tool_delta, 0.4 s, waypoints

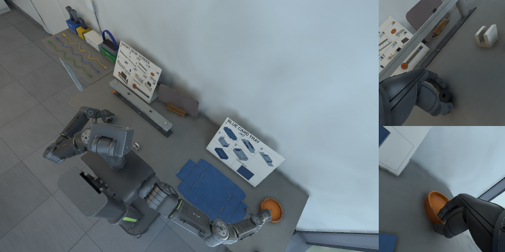R 609 1232 78, 28 95 12, 88 -30 37, 10, tips 13 26 104, 17 50 105, 4 48 105, -11 51 102, -24 49 92. L -440 1235 682, 0 100 0, -79 -1 -61, 33, tips 13 -16 104, 20 -63 106, 5 -61 105, -9 -33 56, -18 -33 51. Base. Camera 1251, 10 87 47, 99 -12 0

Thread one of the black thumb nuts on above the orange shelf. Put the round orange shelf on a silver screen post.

R500500501500500500490t500506500i500492500m500493500r500492500l501495500 L500500501500500500477t500494500i500510500m500508500r500500500l501500499
